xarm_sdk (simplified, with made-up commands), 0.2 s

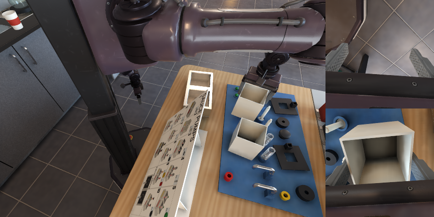R 506 -170 930, 0 0 -100, -68 74 0, 96. L 60 330 544, 0 0 -100, 0 100 0, 110. Base. Camera 26 -548 1478, 15 61 -78, 96 -27 -3
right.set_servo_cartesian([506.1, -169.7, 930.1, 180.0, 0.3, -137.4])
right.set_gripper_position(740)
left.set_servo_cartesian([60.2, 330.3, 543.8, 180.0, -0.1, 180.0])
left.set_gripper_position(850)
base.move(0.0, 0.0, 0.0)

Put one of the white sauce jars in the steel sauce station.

right.set_servo_cartesian([495.3, -148.7, 960.4, 179.9, 0.2, -135.4])
right.set_gripper_position(663)
left.set_servo_cartesian([60.1, 330.3, 543.8, 180.0, -0.1, 180.0])
